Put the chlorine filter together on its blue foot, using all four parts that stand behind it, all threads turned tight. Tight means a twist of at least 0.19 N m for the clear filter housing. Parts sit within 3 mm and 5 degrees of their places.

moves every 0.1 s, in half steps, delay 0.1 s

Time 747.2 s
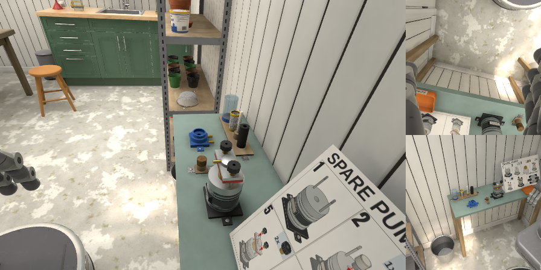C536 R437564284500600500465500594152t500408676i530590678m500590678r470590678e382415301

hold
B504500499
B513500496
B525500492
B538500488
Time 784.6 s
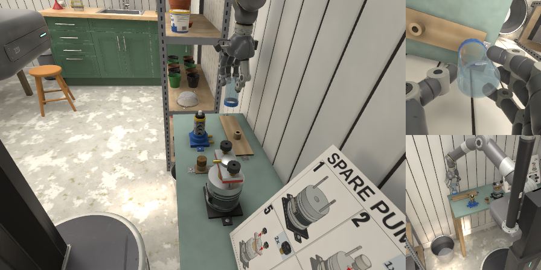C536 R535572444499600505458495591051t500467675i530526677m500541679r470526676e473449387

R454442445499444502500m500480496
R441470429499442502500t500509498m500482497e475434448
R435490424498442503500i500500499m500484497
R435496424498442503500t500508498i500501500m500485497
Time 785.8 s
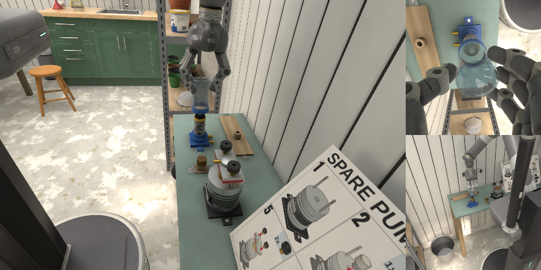C536 R504563407494600499400494495051t500466676i530527677m500540679r470527676e462422358

hold
R500498500
hold
hold
R502506501499498502500
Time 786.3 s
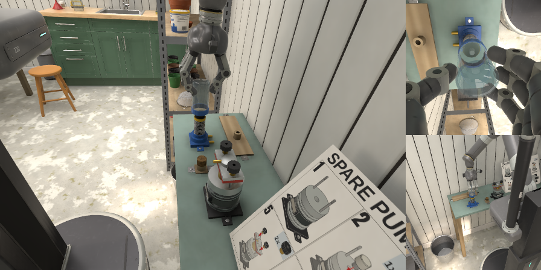C536 R504564407494600499400494493051t500466676i530527677m500540679r470527676e462423358

R503514500500496503500
R503520500500494503500
R500520500500492500500
R499522502500492500500
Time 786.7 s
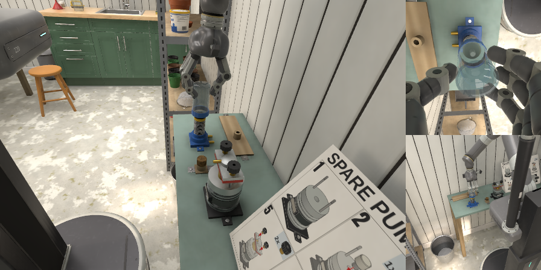C536 R505566407493600499401493490051t500466676i530527677m500540679r470527676e464425358

R500528500500490500500
R501536498500490500500
R500540500501492498500
R499542502501494498500
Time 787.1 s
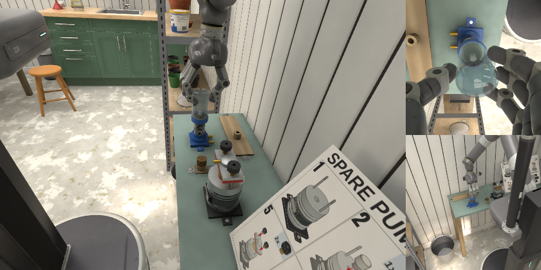C536 R505574407493600498402492482051t500466676i530527677m500540679r470527676e469431360

R500540500500496500500
R501534498
R500526500
R497518500
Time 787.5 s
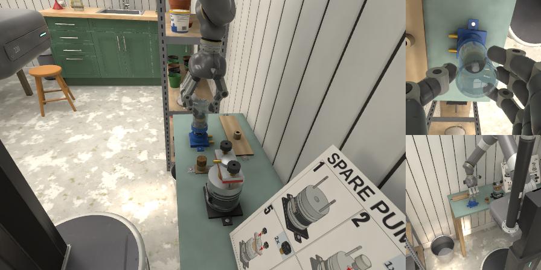C536 R505582408493600498402492480051t500466676i530527677m500540679r470527676e472435361

R500512500
R500508500
R500506500
hold
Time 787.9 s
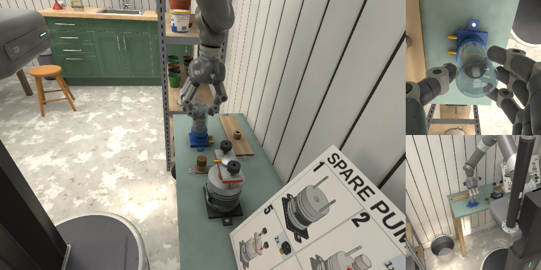C536 R505585408493600498402493480051t500466676i530527677m500540679r470527676e473437362

hold
hold
R500502497500522500500
R500502497500550500500
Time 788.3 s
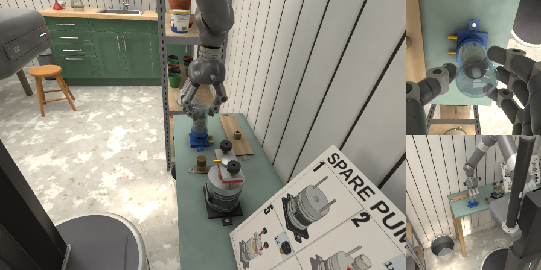C536 R505585408493600499401493487051t500466676i530527677m500540679r470527676e473437362

R500500497500576500500
R498502496500594500500
R498502496500602500500
R498500496500602500500
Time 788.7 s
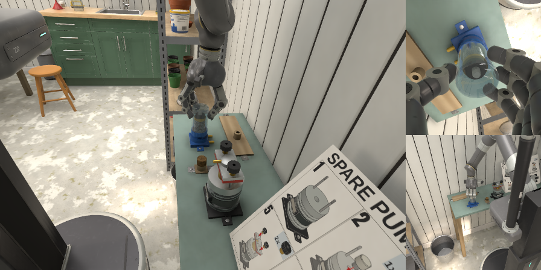C536 R505585407494600503410493543051t500466676i530527677m500539679r470527676e471435364

R497502498500602500500
R497502498500604500500e479484537
R494500498500604500500
R496502499500602500500
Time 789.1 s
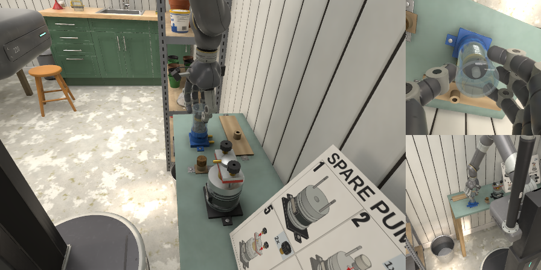C536 R504585406499600507478493597051t500466676i530527677m500539679r470527676e466430372

R496502499500602500500
R494500501500604500500
R496502502500604500500
R496502502500602500500
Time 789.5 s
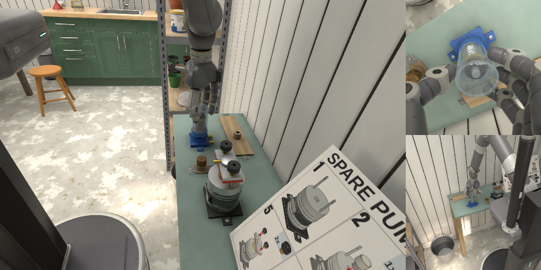C536 R503586406504600506555493583051t500466676i530527677m500539679r470527676e460428383

R498502503500602500500
R498502503500604500500e463504568
R498502503500604500500
R499502504500602500500
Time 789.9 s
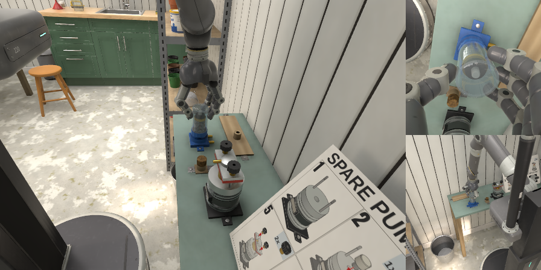C536 R503586407507600502598493518051t500466676i530527677m500539679r470527676e453429396

R499502504500602500500
R500502503498604499500
R502502504498604499500
R503502502500602500500
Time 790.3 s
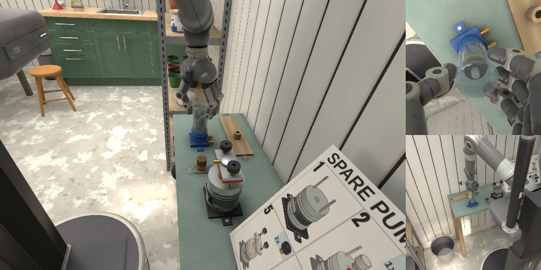C536 R503586408507600497586493450051t500466676i530527677m500539679r470527676e446432408

R503502502500602500500
R503502502498602499500
R504502501498602499500
R503502500500604500500
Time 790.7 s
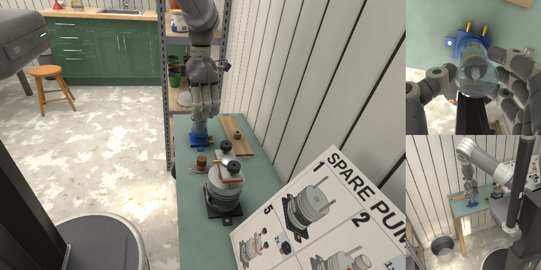C536 R503586408502600493514493401051t500465676i530527677m500539679r470527676e437443423

R504502498500604500500
R504502498500602500500e485548536
R504502498500602500500
R502502497500602500500
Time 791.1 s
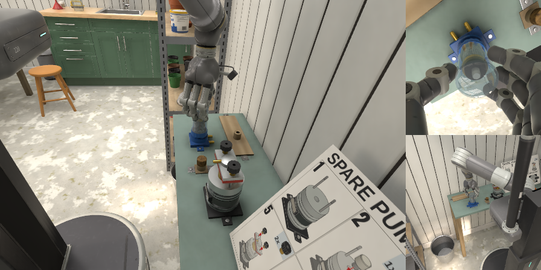C536 R504586408497600494447493416051t500465676i530527677m500539679r470527676e434451429

R504502495500604500500
R501502496500602500500
R501502496500586500500
R501502496500564500500
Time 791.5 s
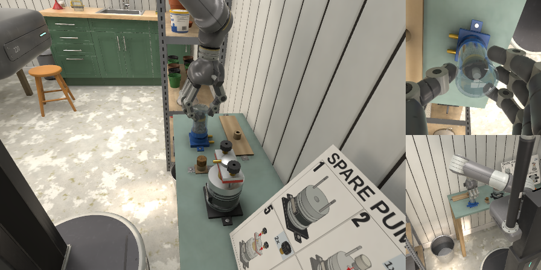C536 R505586408493600498401493484051t500465676i530527677m500539679r470527676e433460435

R500502497500536500500
hold
hold
R500502500500500500500t500507499m500488498
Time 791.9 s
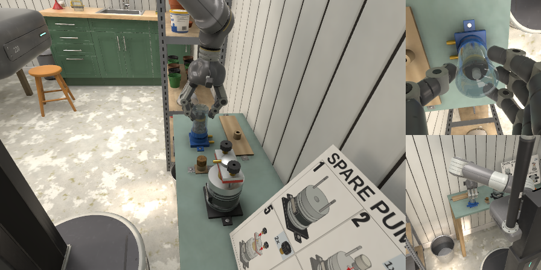C536 R505586407493600499400493501051t500465676i530527677m500539679r470527676e432462435

Rt500502499m500496499
R498502499500500500500t500499500i500501500m500501500r500501500
Rt500498500i500502500m500502500r500502500
R500500500500486500500t500497500i500504500m500503500r500504500
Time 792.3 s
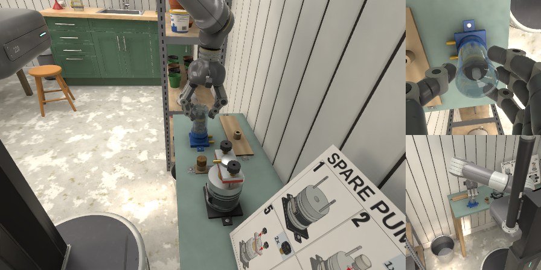C536 R505586407493600500400493502054t500464676i530527677m500541679r470527677e432462435

R499500502500466500500t500496500i500505500m500504500r500505500
R499500502500434500500t500489500i500515501m500509500r500514501
R499500502500406500500t500491500m500506500r500514501e505474486
R498498503500396500500i500511501m500502499r500511501
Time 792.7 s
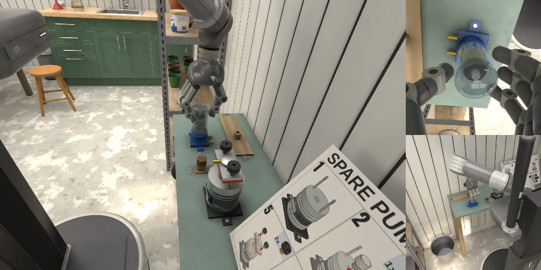C536 R505586408494600497407493465065t500458676i530536678m500547679r470536677e433459434

R496500502500396500500m500497500
R496500502501396498500
R497498500501396498500m500497500r500501500
R497498500501394498500i500501500
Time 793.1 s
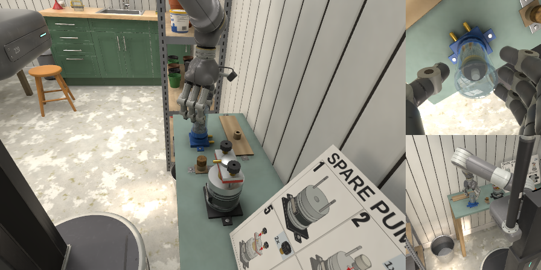C536 R504586408499600494471494404068t500454676i530544678m500545679r470543678e435448427

R496500499502394501500
R497500498502396501500
R498498496502396501500
R497498498502396501500
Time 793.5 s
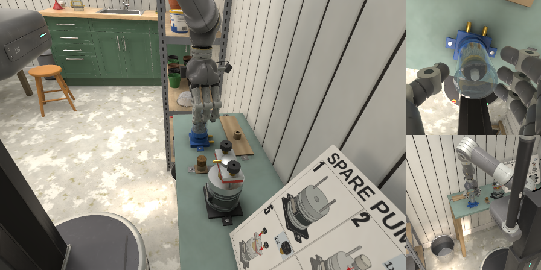C536 R503586408503600496551495414068t500454676i530544678m500544678r470544678e442439417

R498498499502396501500
R500500497500396503500
R501500496502396504500
R501500496502396504500e533484450
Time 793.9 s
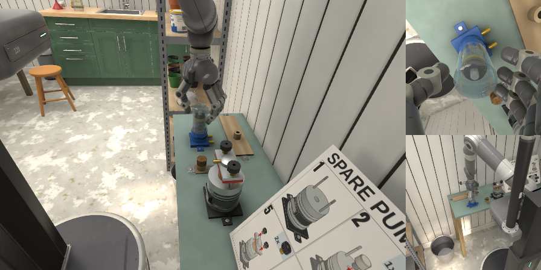C536 R503586407503600499595496468068t500454676i530544678m500544678r470544678e447434408

R502498497500396503500
R500500500499396502500
R501500498499396502500
R501498498499396502500
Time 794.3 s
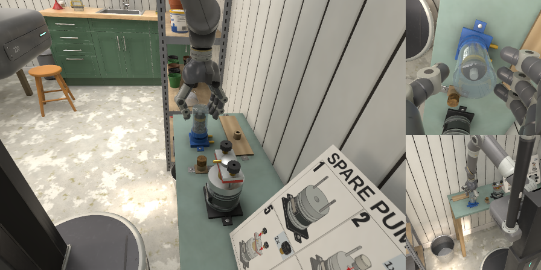C536 R503586407502600500583498556068t500454676i530544678m500544678r470544678e456431395

R501498498499396502500
R500500500499396502500
R502502501499396502500
R503500500499396502500
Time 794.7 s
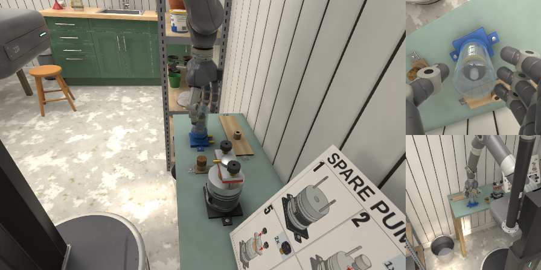C536 R503586407501600500526500597068t500454676i530544678m500544678r470544678e459430388

R501500498500396500500
R500500500500396500500
R500500500500398500500
R502500501500396500500
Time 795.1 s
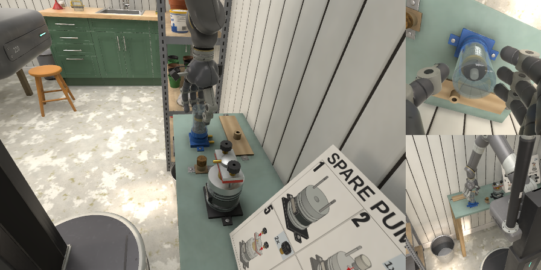C536 R504586407500600500439500579068t500454676i530544678m500544678r470544678e465431377

R500500500500396500500e513506470
R500500500500396500500
R499500502500398500500
R500500500500414500500
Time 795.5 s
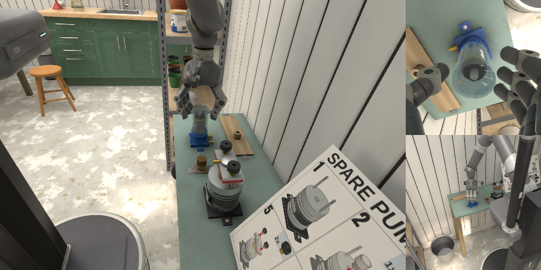C536 R504586407500600500402500520068t500454676i530544678m500544678r470544678e467432372

R500500500500436500500
R499500502500464500500
hold
hold
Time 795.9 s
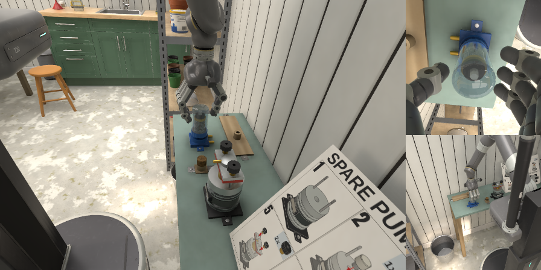C536 R504586407500600500402500479068t500454676i530544678m500544678r470544678e470434367

hold
Rt500508500i500492500m500491500r500492500
Rt500512500i500488500m500488500r500488500
Rt500512500i500488500m500488500r500488500
Rt500504499i500498499m500498499r500499500
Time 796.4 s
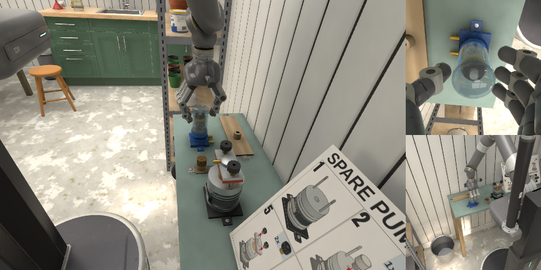C536 R504586407500600500402500479057t500458676i530539678m500538678r470538678e470433367

Rt500511497i500497499m500494498r500497499
Rt500522493i500492498m500488497r500493498
Rt500528491i500488497m500484496r500487497
R498498499m500483496
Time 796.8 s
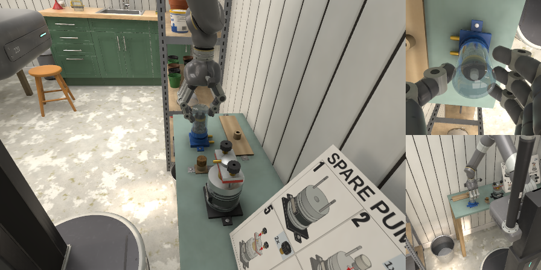C536 R504586407500600500402500479050t500465675i530530677m500537678r470530677e470434367

R497498498500512500500t500527491i500491498m500477495r500491498
R494498498500534500500t500524492r500494499
R494498498500562500500t500522494i500496500m500477496r500496500
R496498499500588500500t500520494i500498500m500480496r500498500
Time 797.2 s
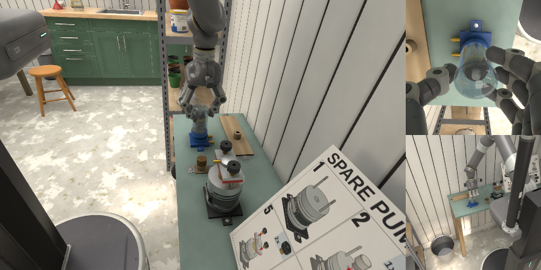C536 R504586407500600500400500498049t500466675i530524676m500538678r470524676e469433369

R496498499500600500500t500518495i500499500m500484497r500499500
R496500499500604500500t500516496i500500501m500485497r500500499
R496500499500606500500t500514496i500501500m500486497r500501500e479490547
R496500502498606499500t500513497
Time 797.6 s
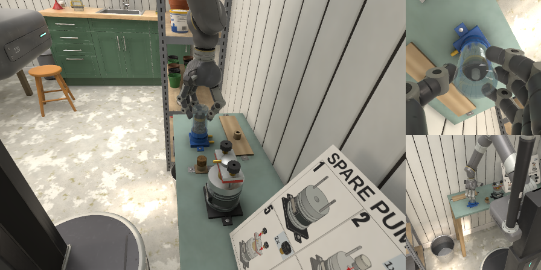C536 R504586407500600500426500567049t500466675i530525677m500538678r470525676e465431377

R496500502498606499500t500512497m500483497
R496500502500606500500m500484497
R498500503500604500500
R499500502500604500500
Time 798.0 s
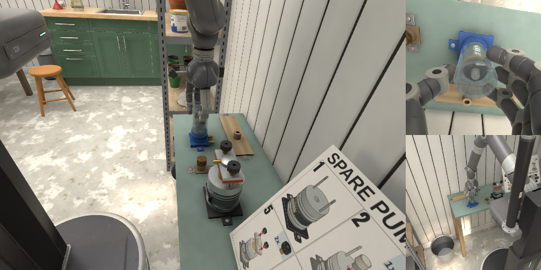C536 R504587407500600500488500599049t500465676i530525676m500538678r470525676e462431383

R500500503500604500500
R500500503500606500500
R500500503500604500500
R500500503500604500500
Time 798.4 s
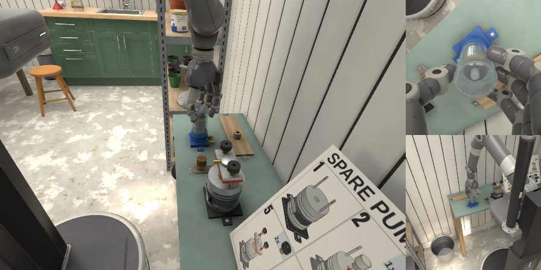C536 R503587407500600500571500571049t500465676i530525676m500538678r470525676e457431393

R502500501498604499500
R502500501498604499500
R503500500500604500500e473514548
R503500500500604500500
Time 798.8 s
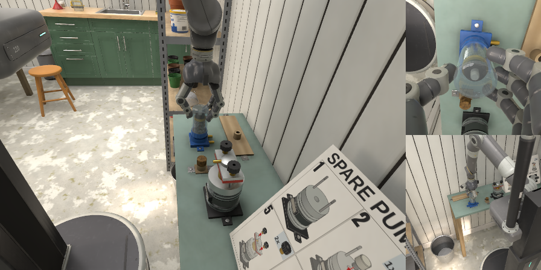C536 R503587407500600500600500508049t500465676i530525676m500538678r470525676e453432400

R503500500500604500500
R504500498500604500500
R502500497500604500500
R502500497500604500500
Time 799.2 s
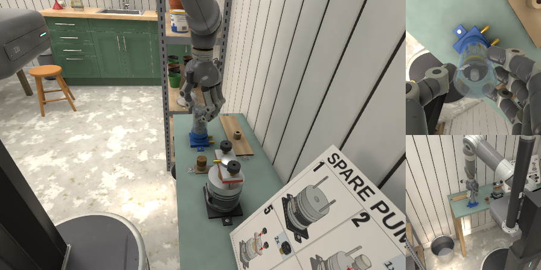C536 R503587408500600500575500433050t500465676i530525676m500538678r470525676e448436410

R502500497500602500500
R501500496500602500500
R501500496500604500500
R501500496500604500500
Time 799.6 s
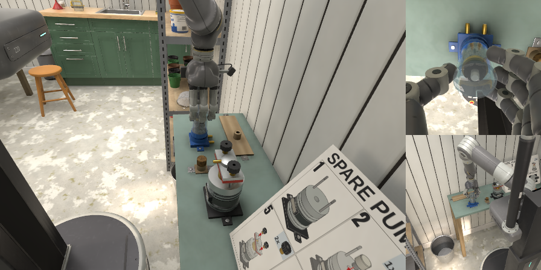C536 R504587408500600501494501400050t500465676i530525676m500538678r470525676e440443421

R501500496500604500500
R498500496499602502500e471542541
R498500496499602502500
R498500496500604500500
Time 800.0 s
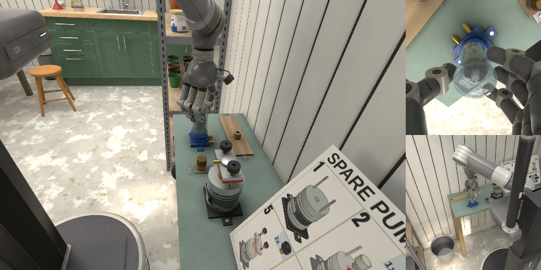C536 R504587408500600500424500435050t500465676i530525676m500538678r470525676e434452430

R498500496500596500500
R497500498500578500500
R497500498500550500500
R497500498500522500500
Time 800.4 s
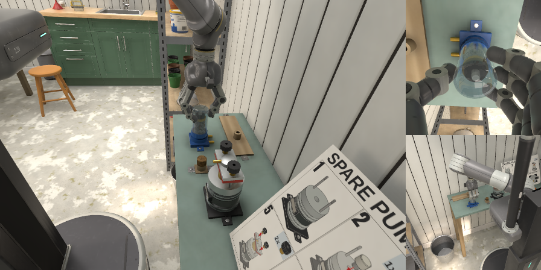C536 R504587407500600500400500496050t500465676i530525676m500538679r470525676e430458435

hold
hold
Rt500509498m500489498
R496500499500500500500t500503499m500496499
R496500499500502500500t500499500i500501500m500501500r500501500
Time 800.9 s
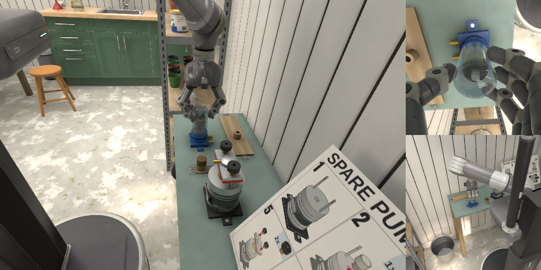C536 R504587407500600500400500502050t500465676i530525676m500538679r470525676e430458435

R496500499500498500500t500498500i500503500m500502500r500502500
R498500499500484500500t500497500i500504500m500504500r500504500
R498500499500466500500t500497500i500505500m500505500r500505500
R500500500500436500500t500490500i500515501m500509500r500515501
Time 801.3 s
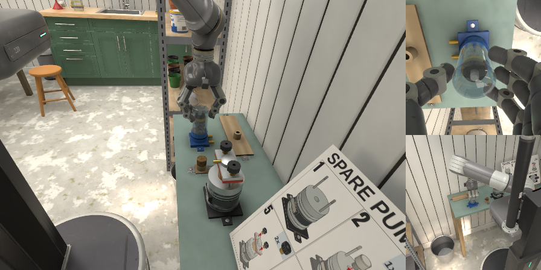C536 R504587407501600500400501494056t500461676i530528676m500540678r470528676e430458434

R500500500500408500500t500489500i500514502m500505500r500515502
R499500502500396500500t500492500i500512502m500501500
R498500499500394500500t500497500i500506501
R498498499498394499500t500501500e523470470
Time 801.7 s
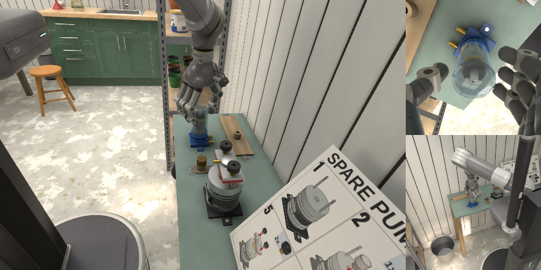C536 R504587407500600500435500424070t500452676i530543678m500545679r470543678e436448427

R500498500500396500500t500501500r500501500
R499498502500396500500r500501500
R500500500500394500500
R498500499500396500500
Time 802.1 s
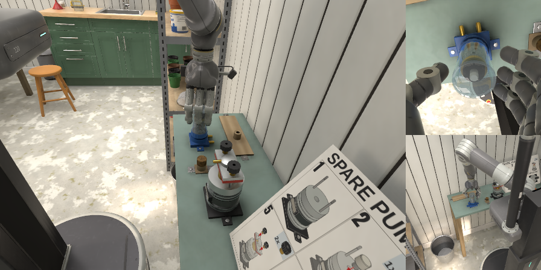C536 R504587408500600500501500400069t500453676i530544678m500545679r470544678e440443421

R500498500500396500500
R500498500500396500500
R500500497500396500500
R500500497500396500500
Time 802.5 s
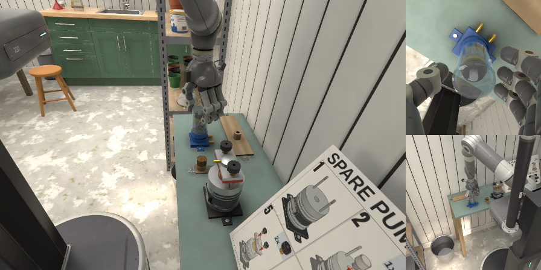C536 R503587407501600500580500440069t500453676i530544678m500545679r470544678e448436409

R500500500499396502500
R500498500499396502500
R500500500500396500500
R500500497500396500500
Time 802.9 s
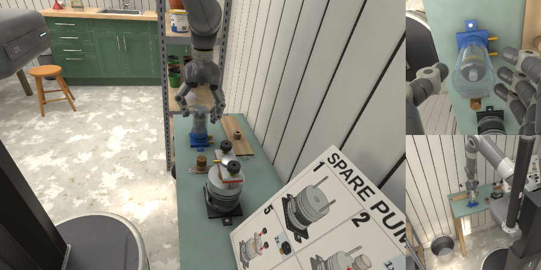C536 R503587407500600500600500508069t500453676i530544678m500545679r470544678e453433402

R500500497500396500500e521494463
R500500500500396500500
R500500500499396502500
R501498498499396502500
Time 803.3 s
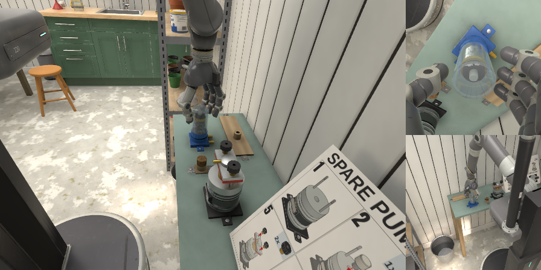C536 R503587407500600500554500584069t500453676i530544678m500545679r470544678e459431391

R501498498500396500500
R501500498500396500500
R500500500500396500500
R502500501500398500500
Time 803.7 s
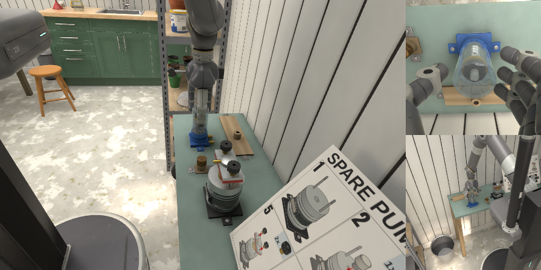C536 R504587407501600500475500597069t500453676i530544678m500545679r470544678e463431382

R500500500500398500500e516504467
R500500500500396500500
R500500500499396502500
R500500500499396502500
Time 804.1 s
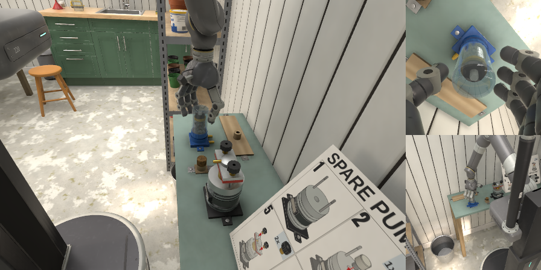C536 R504587407500600500413501549069t500453676i530544678m500545679r470544678e467432374

R500500500500398500500
R500500500502414501500e511506473
R500500500500436500500
R499500502500464500500
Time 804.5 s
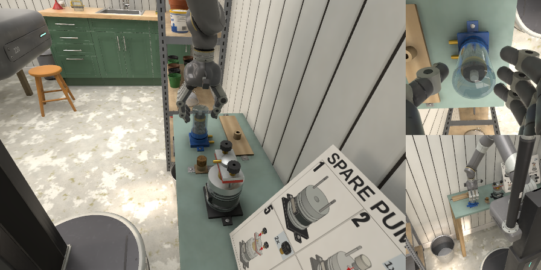C536 R504587407500600500401500485069t500453676i530544678m500545679r470544678e469434368

hold
hold
Rt500504500i500496500m500495500r500496500
Rt500512500i500488500m500488500r500488500
